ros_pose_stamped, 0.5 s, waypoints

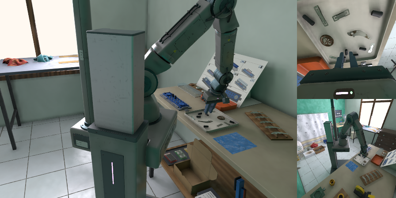R 379 -256 36, 23 19 -95, -62 79 0, 17. Base. Camera -671 -269 533, 87 29 -40, 33 -95 2
pose: {position: {x: 0.3785, y: -0.2561, z: 0.0361}, orientation: {x: -0.323, y: 0.934, z: 0.050, w: 0.142}}
gripper: {position: 0.0171}
base: {forward: 0.0000, left: 0.0000, turn_left: 0.000}

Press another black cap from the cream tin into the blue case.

pose: {position: {x: 0.3786, y: -0.2564, z: 0.0192}, orientation: {x: -0.327, y: 0.933, z: 0.051, w: 0.141}}
base: {forward: 0.0000, left: 0.0000, turn_left: 0.001}
